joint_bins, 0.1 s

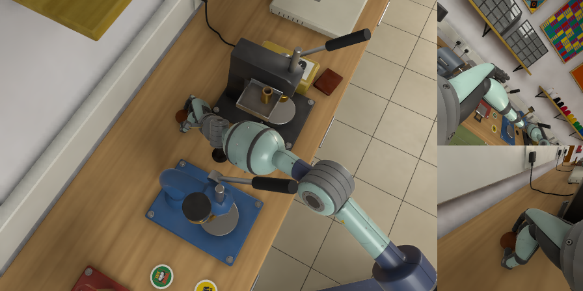R joints -54 125 -18 50 111 -19 120, 498 -882 7, 58 -20 -79, -33 -94 0, 28, tips 16 17 107, 16 76 108, 6 44 74, -10 40 66. L joints 77 31 -12 105 91 -71 87, 478 105 469, -18 -98 -5, -98 19 -7, 96, tips 15 12 123, 21 -106 124, 4 -106 125, -13 -107 122. Torso joints 259. Camera 490 -375 991, -8 -37 -93, -98 20 1

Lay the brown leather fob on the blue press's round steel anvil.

132 128 128 129 127 126 126 35 128 129 128 128 127 128 128 128 128 128 128 127 128 128 128 128 128 128 128 255 128 128 128 128 128 128 128 128 128 128 128 128 128
